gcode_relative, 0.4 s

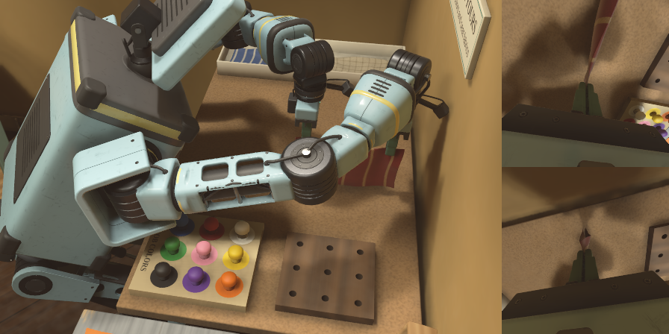R 658 -208 932, 0 1 -100, -44 -90 -1, 2. L 487 -118 932, 0 -1 -100, -45 -89 1, 2. Base. Camera 105 -1018 1730, 20 71 -67, 96 -27 -1

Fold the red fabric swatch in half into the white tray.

T1 G91 G1 X0.0 Y0.0 Z0.0 A0.0 B0.0 C0.0 S5.5
T2 G91 G1 X0.0 Y0.0 Z0.0 A0.0 B0.0 C0.0 S5.5
M100 (base) 18.4 36.1 0.1
